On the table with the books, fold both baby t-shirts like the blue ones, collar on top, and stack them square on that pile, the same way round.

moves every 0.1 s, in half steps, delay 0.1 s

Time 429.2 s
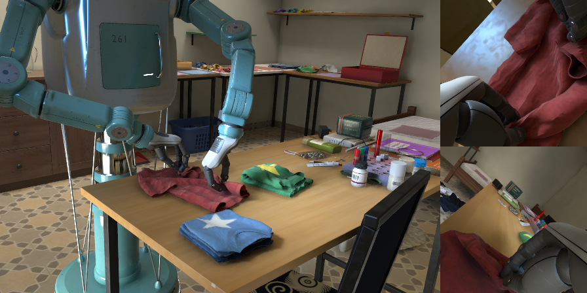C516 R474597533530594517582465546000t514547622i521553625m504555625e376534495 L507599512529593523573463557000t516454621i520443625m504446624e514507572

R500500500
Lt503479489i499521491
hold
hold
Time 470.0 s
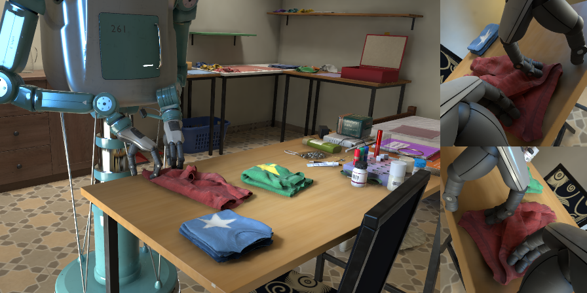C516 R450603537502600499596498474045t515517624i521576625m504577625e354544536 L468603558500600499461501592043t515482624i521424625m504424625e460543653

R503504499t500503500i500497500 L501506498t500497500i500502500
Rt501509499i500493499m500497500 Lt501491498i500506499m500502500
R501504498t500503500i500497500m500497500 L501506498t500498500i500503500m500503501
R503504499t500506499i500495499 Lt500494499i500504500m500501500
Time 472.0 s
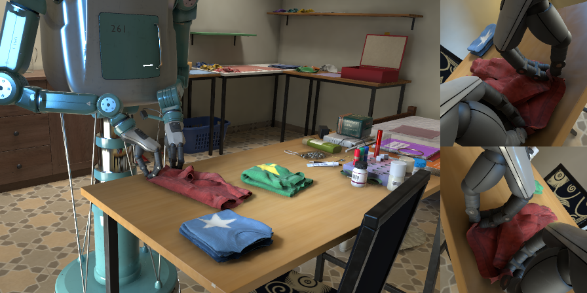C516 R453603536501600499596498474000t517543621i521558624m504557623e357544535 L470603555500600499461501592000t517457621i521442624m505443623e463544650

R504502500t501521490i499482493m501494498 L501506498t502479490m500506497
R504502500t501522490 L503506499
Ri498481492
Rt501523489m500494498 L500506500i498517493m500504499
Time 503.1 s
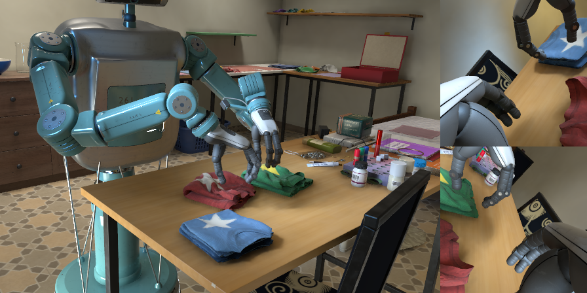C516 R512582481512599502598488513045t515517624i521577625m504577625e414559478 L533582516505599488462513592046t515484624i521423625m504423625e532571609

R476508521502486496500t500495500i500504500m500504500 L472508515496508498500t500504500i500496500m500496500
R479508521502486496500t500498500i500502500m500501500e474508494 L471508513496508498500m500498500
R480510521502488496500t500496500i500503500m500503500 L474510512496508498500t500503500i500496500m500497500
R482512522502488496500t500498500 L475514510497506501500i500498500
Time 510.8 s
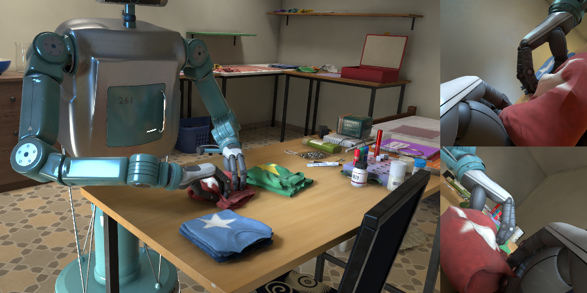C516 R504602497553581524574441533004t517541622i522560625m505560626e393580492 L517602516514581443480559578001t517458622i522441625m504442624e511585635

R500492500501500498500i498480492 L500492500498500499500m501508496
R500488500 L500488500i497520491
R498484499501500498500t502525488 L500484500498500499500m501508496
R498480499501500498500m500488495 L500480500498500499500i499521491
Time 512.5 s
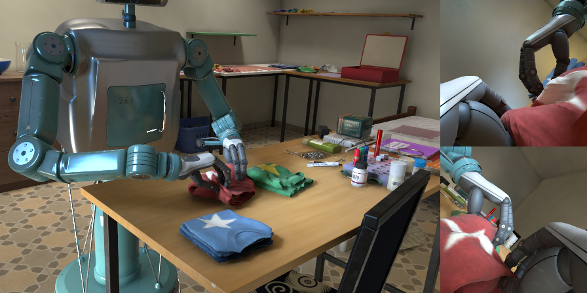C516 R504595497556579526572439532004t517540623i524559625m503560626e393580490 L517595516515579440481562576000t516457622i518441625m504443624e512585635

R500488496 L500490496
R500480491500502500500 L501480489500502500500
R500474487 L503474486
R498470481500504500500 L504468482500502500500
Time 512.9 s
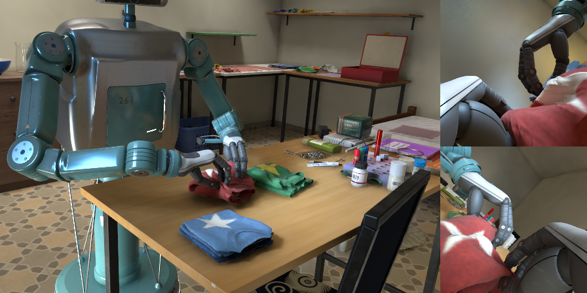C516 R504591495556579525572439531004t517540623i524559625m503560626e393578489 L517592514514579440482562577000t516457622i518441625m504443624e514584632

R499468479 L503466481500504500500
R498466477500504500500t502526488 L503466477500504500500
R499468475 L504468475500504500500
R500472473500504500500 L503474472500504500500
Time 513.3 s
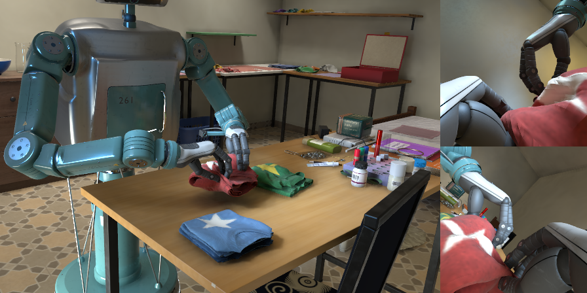C516 R504585490557579524573439530004t517540623i524559625m503560626e393575485 L518585509513579440484562577000t516457622i518441625m504443624e519582626

R498478472500504500500i495480491 L503480472500504500500
R497486470501504498500m501488494 L502484470500504500500
R497490465501504498500 L502488465500504500500
R496492460500506500500t504526487 L501492458500504500500
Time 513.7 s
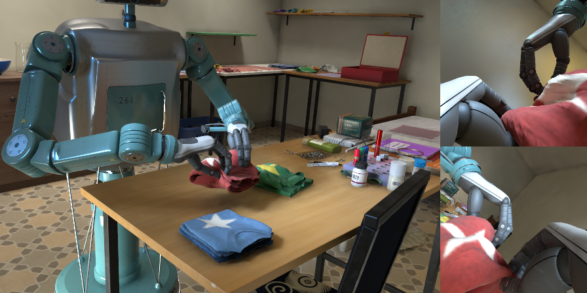C516 R504581485558579523574438527004t515541623i517559625m503559626e393574484 L518581504511579440486561578000t516457622i518441625m504443624e522581621

R494492454500506500500 L500492451500506500500
R492492449500506500500 L498492445500506500500
R493492443500506500500 L499492444500506500500e511484447
R493494443500508500500 L497494443500506500500e511484447
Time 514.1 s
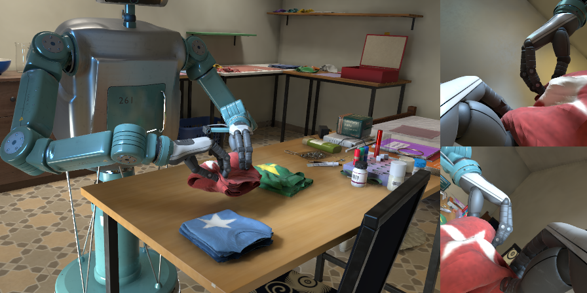C516 R502579473558579520575438524004t514541623i516559625m503559625e393571481 L518580491508579439489561578000t516457622i518441625m504443624e524579608

R493496443500508500500 L498494441500506500500
R492496445500506500500 L498496441498506499500
R493496447497506501500 L498496445498506499500
R495496453499506502500 L500496451500506500500
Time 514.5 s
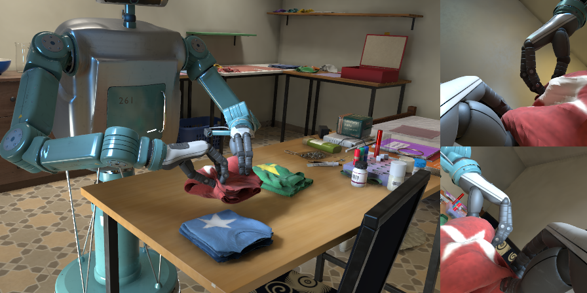C516 R501579461559579517576438521004t514541623i516559625m503559625e394569479 L517579479506579439493562578000t516457622i518441625m504443624e525576597

R497498456500506500500 L502498456
R497502461500506500500 L503500459499504502500
R498500463 L503502463500504500500
R500500464500504500500 L504500464500504500500
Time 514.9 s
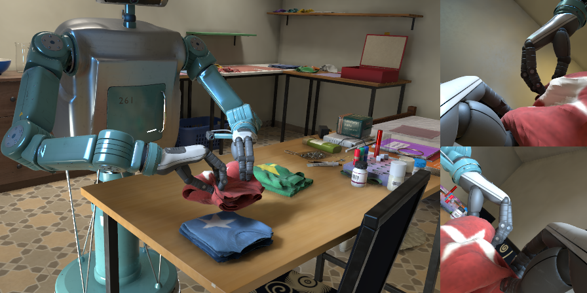C516 R500578453560579515577439518004t514541623i516559625m503559625e396566478 L517579470503579439496561579000t516457622i518441625m504443624e525572589

R502502465500504500500 L504502464500504500500
R502504465500504500500 L504504464
R501504467500504500500 L504504464500502500500
R502504470500504500500 L505504467500504500500
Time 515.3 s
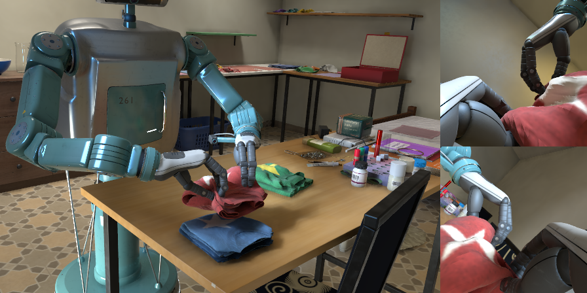C516 R501579446560579514577439516004t514541623i516559625m503559625e399565477 L518579463502579439497561579000t516457622i518441625m504444624e525569584

R501504471500504500500 L505504471
R501504476 L503502477498502499500
R501502480 L501502480
R500502487498502499500 L503502486500502500500
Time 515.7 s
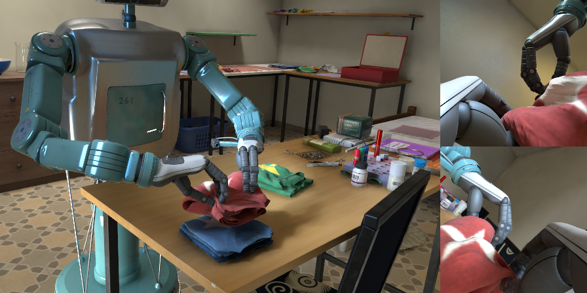C516 R501580440560579513577438515004t514541623i516559625m503559625e403562476 L519580457501579438499562579000t516457622i518441625m504444624e524565577

R500500491 L503500490
L502500496
R501500498
hold
hold
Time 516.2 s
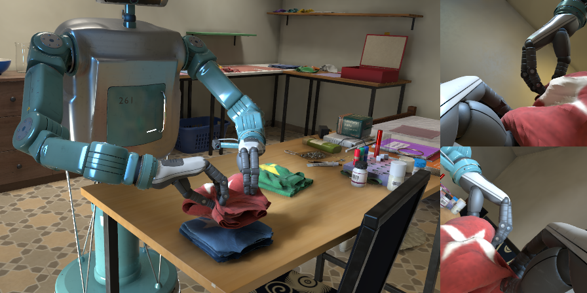C516 R501580439561579512577438515004t514541623i516559625m503559625e404561476 L519580456500579438499562579000t516457622i518441625m504444624e524563576

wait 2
R501502498 L503504499
R503506495 L504506496
R504510491500502500500 L506510492
R504516488 L507514490
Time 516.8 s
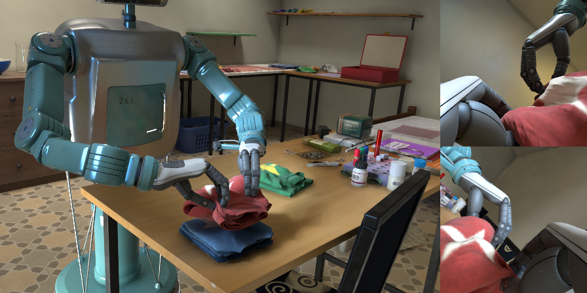C516 R502581438561579511577438514004t514541623i516559625m503559625e405561476 L520581455500579438499562579000t516457622i518441625m504444624e524563575

R504518488 L507518490
R505520489 L507520490500502500500
R506518492 L508520493
R504518493 L506518496
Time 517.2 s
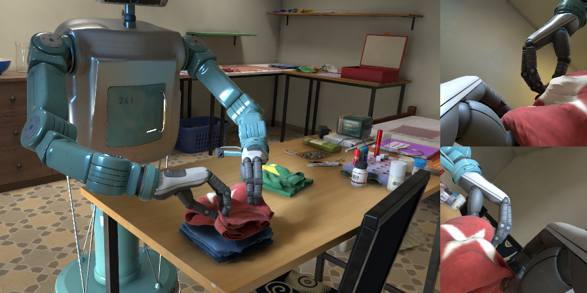C516 R503585436561579511577438514004t514541623i516559625m503559625e409560476 L521586453500579439500561579000t516457622i518441625m504444624e524561573

R500518496 L503518499
R498518499 L500518500
R498520499 L500520500
R497520501 L499520502
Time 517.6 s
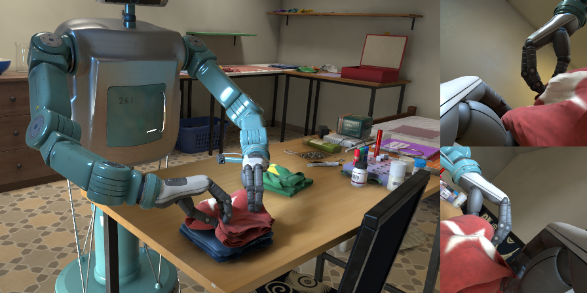C516 R503589436561579511577438514004t514541623i516559625m503559625e410560477 L521589453500579438500562579000t516457622i518441625m504444624e523562573

R499520502 L501520503
R499518502 L499518502
R499516502 L499518502
R497516501 L499516502
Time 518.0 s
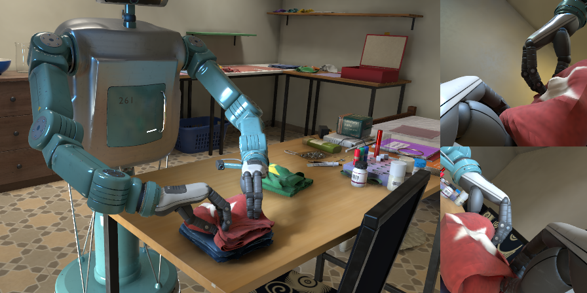C516 R503593436561579511577438514004t514541623i516559625m503559625e411560478 L521593453500579438500562579000t516457622i518441625m504444624e522563573

R497512501 L499512502
R498508499
L500504500
hold
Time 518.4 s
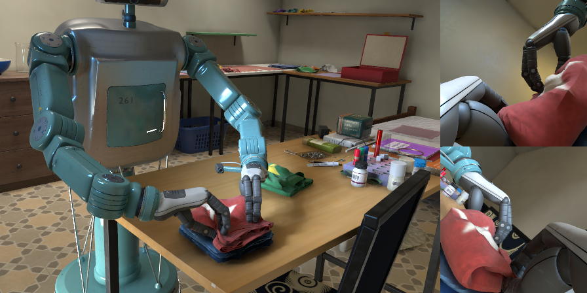C516 R503595436561579511577438514004t514541623i516559625m503559625e412560478 L521595453500579438500562579000t516457622i518441625m504444624e522563573

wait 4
R500500500
Rt505526488
R502498501t503518493i504484495m501492497 L501498498t501484494i502516495m500505498
Rt502502499i504494498m501498499 Lt499500500i502505498m500499500
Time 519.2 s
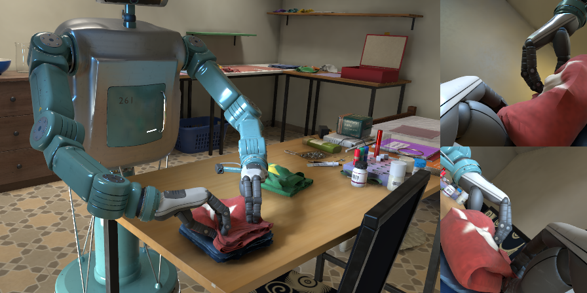C516 R503594436561579511577438514004t514540623i517559625m503559625e412561478 L521595453500579438500562579000t516457622i518440625m504443624e522563573

R504498502t501493501i502501500m501502500 L499496497t499509502i503499500m500496501
R505498503t500493501i502502500 L498496495t499510502
R505496503t499489501i502507501m500506500 L498496495t499514501i502494500m500492500
R505496503t500493500i502504500m500503499 L498496495t500507501i501497500m500497500
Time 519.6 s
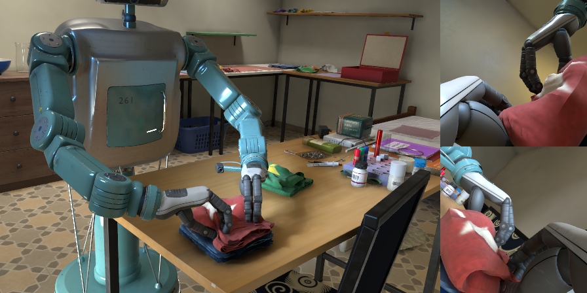C516 R504594437561579511577438514014t515533624i521562626m504562626e412560478 L521594452500579439500561579014t515467624i521439625m504439625e522562572

R504496502t500489500i500506500m500506500 Lt500509500i500493500m500494500
R504496502t500494500i499501500m500502500 L499496497t500505500i500497500m500498500
Rt500491500i499505500m500505500 L499496497t500506500i499495500m500495500
R502498501i500503500 Lt500503500i500498500m500497500
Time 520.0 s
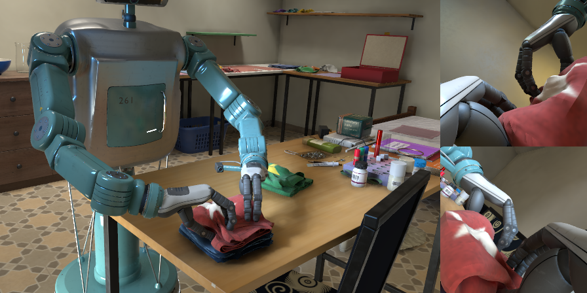C516 R504593437561579511577438514028t515524624i521566626m504566625e412560478 L521593452500579438500562579027t515475624i521433625m504433625e522562571

R500498500t501494500i500504500m500504500 L502498501t500504500i500497500m500496500
R496498498t501495500i500503500 L503498504i500497500
R491498496t501497500 L504498509m500498500
R487500496m500501500 L504500513t500501500
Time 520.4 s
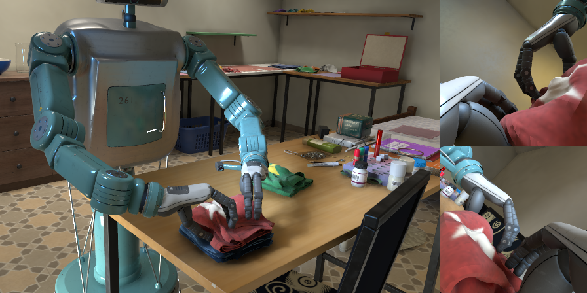C516 R504593437561579511577438514037t515518624i521571626m504570625e411560478 L521593452500579438500562579033t515478624i521429625m504430625e522562572

R483500494t501500500m500501500 L505500516m500499500
R481500493i500501500m500502500 L506500519i500499500m500499500
R480498490t500501501m500501500e482496491 L508500520
R480498490m500501500 L507498521m500499500
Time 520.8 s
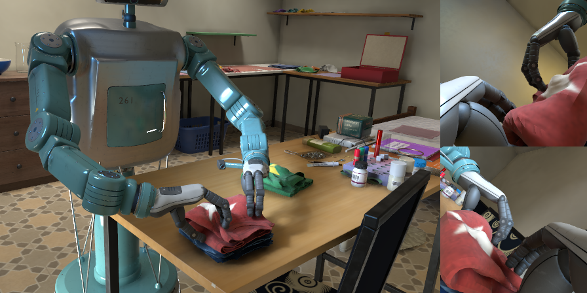C516 R500593435561579511577438514038t516519624i521572626m504572625e408561477 L523593456500579438500562579035t515478624i521428625m504428625e524564576

R479498489t500502500 L509498522
R479498492 L507498521
R480498490t499502500 L508498520
R481496493502500501500t499501500 L506496519
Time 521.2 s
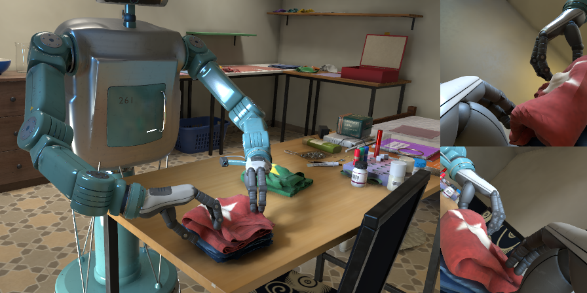C516 R496592433561579511577438514036t516521624i521572626m504572625e405561476 L524592461500579438500562579035t515478624i521428625m504428625e526565581

R481490493501500503500 L508492520503500499500
R481482493499500506500 L506482519504500500500
R481474493497500510500 L508472520509500500500
R480466490498500513500 L508466520513500502500
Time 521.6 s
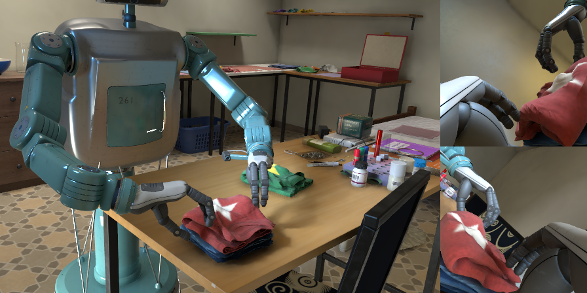C516 R491589432557581510580442514036t515521624i521572626m504572625e401560474 L526589465500581441500559581035t515478624i521428625m504428625e529565584

R482462491498500513500 L509464518513500500500
R484466492498500513500 L506464514513500500500
R487472494497500510500 L505472512511500501500e520472501
R493480496499500506500 L503480508506500501500
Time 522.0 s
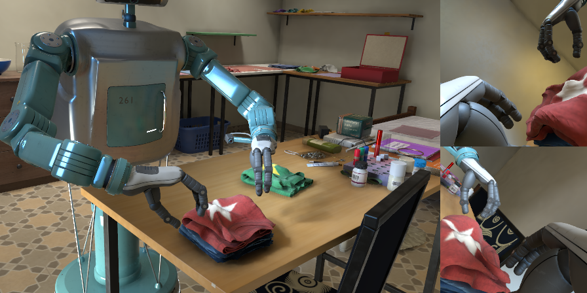C516 R488582430550586509585449515036t515521624i521572626m504572625e397556472 L527582468500586449500551586035t515478624i521428625m504428625e534559585

hold
hold
hold
hold
R503498504499502502500 L499500497503500499500
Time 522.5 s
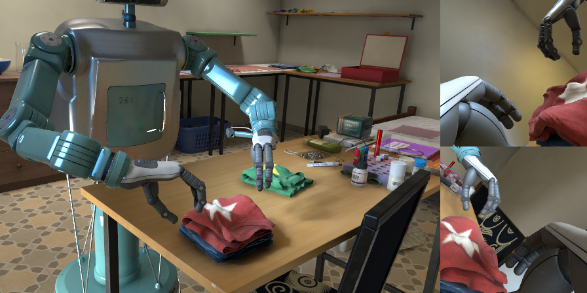C516 R487581430549587509585450515036t515521624i521572626m504572625e397556471 L527581469500586450500550586035t515478624i521428625m504428625e535558586

R506498505500506504500 L496500494504498500500
R510500507501512507500 L494498490508494502500
R513500509501516512500t500501500i500499500 L494498486512492504500t501499500
R517500511503522517500m500499500 L489498481515490505500m500501500
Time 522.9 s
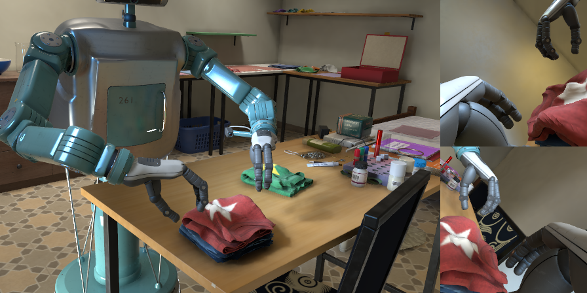C516 R489581431546589506588454509036t515521624i521572626m504572625e395556471 L527581468500589454497546589035t515478624i521428625m504428625e533557582

R521500513504526518500m501500500 L488500479517488506500t501500500m501500500
R523500516506528519500t500501500m500499500 L487500478520486505500t500496500i500503500m500501500
R525500517506528519500i500499500 L487498476520486505500t500499500i500502500m500501500
R525498517508530520500t500504499i500497499m500499499 L486500475521486508500t500497500i500502500
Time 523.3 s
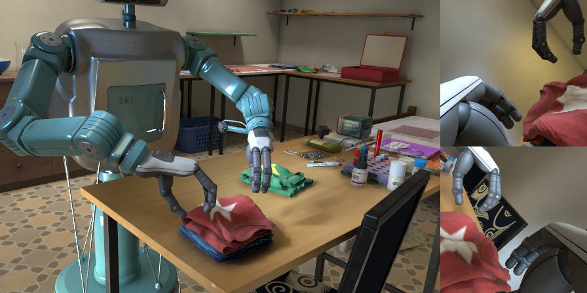C516 R492581433536593502593464494034t515522624i521571625m504572625e394555470 L525581464500593464489536593034t515477624i521429625m504428625e530555575

R527500518510530521500t500501500i500499500m500498500 L487500473520484510500t499500500m500502500
R525500517511530519500t500503500i500498500m500499500 L486500475518484509500m500501500
R524500514510528516500t500500501i500500501 L487500478516486508500t500501500
R521500513509526513500t500502500i500498500 L490500479514488507500
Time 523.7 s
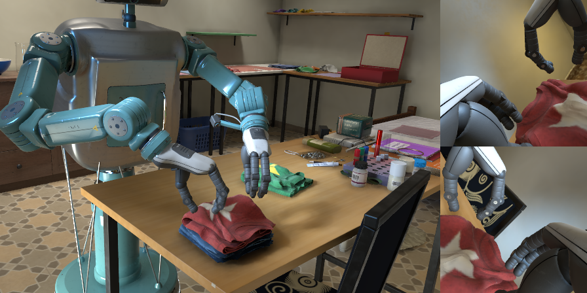C516 R497581437521598502593481469030t515525624i521569625m504570625e401552470 L521581459497598479475520595030t515476624i521431625m504430625e522548563

R519500512508522511500t500499500i500501500m500499500 L491500482513490506500
R513502509507516508500 L491502487509492504500
R510502507504510504500 L494502490504496504500
R506508505 L496508494
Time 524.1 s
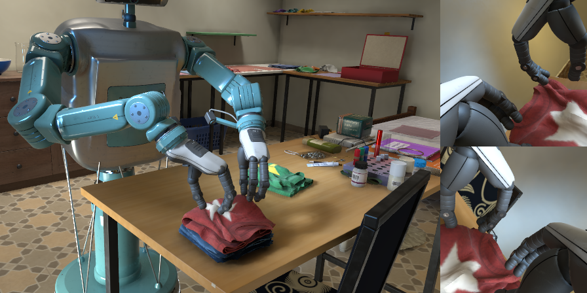C516 R501581439515599505589489456030t515525624i521569625m504569625e405551471 L519581456494599486468511594031t515476624i521431625m504430625e518545558

R504514504 L497514496
R502522501 L495522497e500500500
R502528501 L496528498e502498501
R503532504 L498532499e500502500
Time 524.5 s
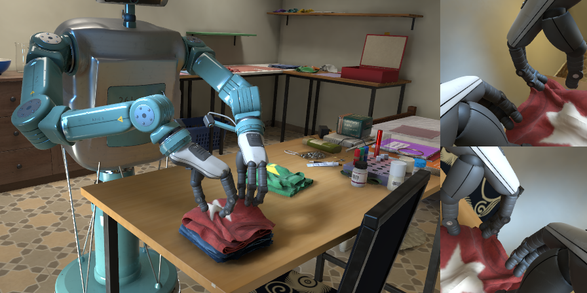C516 R502585440514599506588490454031t515524624i521570626m504569625e406552472 L518585455492599487468510594031t515476624i521431625m504430625e517544557

R503536504 L498534499e496504498
R501534503 L496534498e496500498
R502530501 L498530499e499498497
R501522503 L498522499e501498498
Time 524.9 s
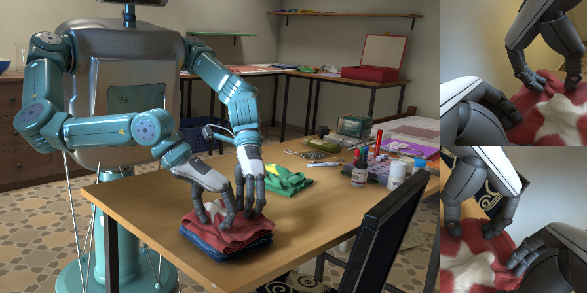C516 R502592440514599505588490455031t515524624i521570626m504569625e406555473 L518592455492599487468510594031t515476624i521431625m504430625e516544557

R499516502t500499500m500501500 L500516500i500499500e501498498
hold
R497504501t500497500i500503500m500504501 L499504502t500503500i500497500m500497500
Rt500496500m500504501 L498504504t500504500
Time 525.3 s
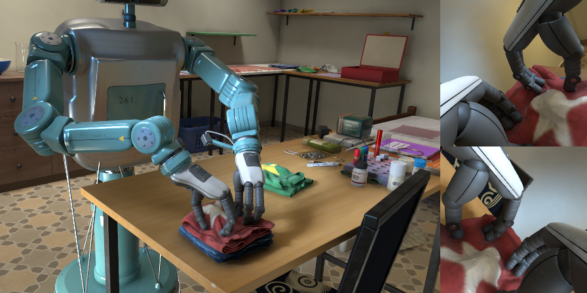C516 R502594441514599505588490455031t515524624i521570626m504570625e406556473 L518594455492599487468510594031t515476624i521430625m504430625e517544557

R496502503m500504501 L496504504t500505500i500497500m500496500
R496502504t500494500i500504500m500507500 L496502504t500507500i500496500m500494500
R496502504i500502500m500505500 L496502504t500506501
R497502505t500491500i500505500m500508500e494496495 L497502505t500509501i500494500m500493500
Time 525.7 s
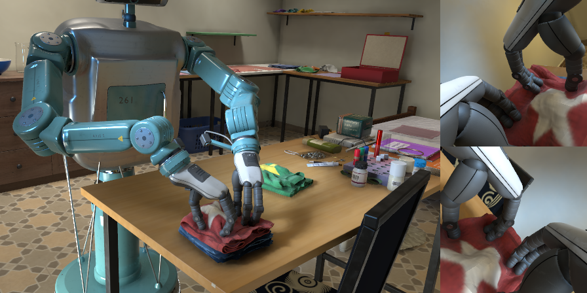C516 R501594441514599505588490455040t515520624i521574626m504575625e405556473 L517594455492599487468510594040t515480624i521426625m504425625e518545557

R497502505t501493500i500502500m500505500 L497502505
R496500503t501491500i500504500m500507500 L496500503t500508500i500494500m500494500
R496500503t501492500i500503500 L496500503t500507500
R496494503 L498494504i500499500
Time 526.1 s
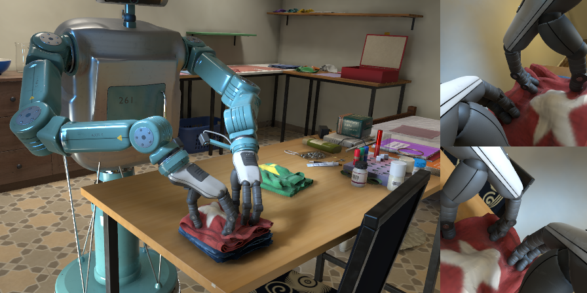C516 R500594442514599505588490455052t515513624i521578626m504582625e404556473 L516595456492599487468510594052t515487625i521420625m504418625e519545558

R497484501 L498484504t501505500
R496470498i500501500m500500499 L501470503t501501499m500498500
R496462498t500504500i500498500 L503462504t501493499i500503500m500501500
R496458500t500511500i500494500m500497500 L503458504t501486499i500507500m500504500
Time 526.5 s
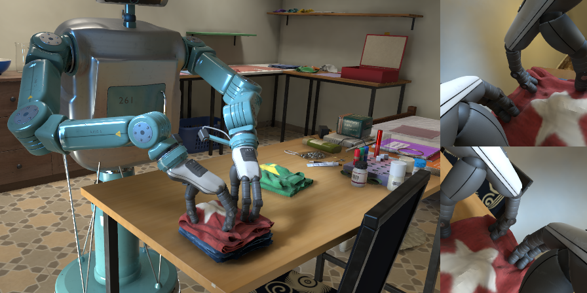C516 R500590442514599505588490455058t516509624i521580626m504584625e403554472 L516590457492599487468510594056t515490624i521420625m504416625e521544559

R496458500t500513499i500493499m500497500 L503458504t500487499
R496466498t499500500i500503500m500499501 L503466504t499503500i500497500m500502500
R499476497m500499500 L501478503t499508501
L502490501
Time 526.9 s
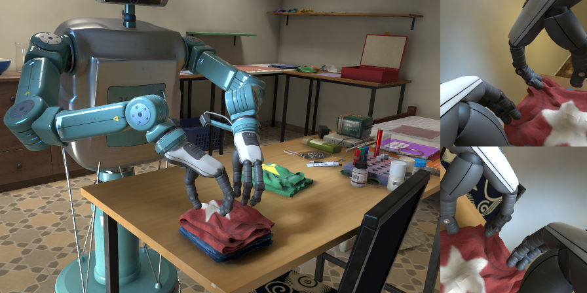C516 R499583442514599505588490454047t515517624i521577625m504582625e403551470 L516583458492599487468510594044t515481624i521423625m504420625e523541560

R500496500m500499500 L500496500
Rt500499500
hold
hold
R503498504 L502496505501500498500
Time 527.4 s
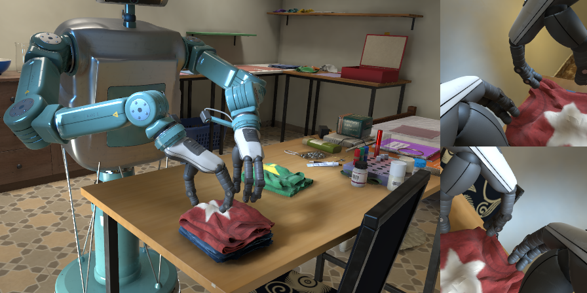C516 R499581442514599505588490455052t515513624i521580626m504581625e403551470 L517582458492599487468510594052t515487625i521420625m504420625e523541560

R504494509499498502500 L505494512m500499500
R509490518497496501500 L511490523499502497500
R513486524497494501500t500499500i500501500m500501500 L514486534t500501500i500499500
R519484530497492501500 L519482543501504498500e539494538
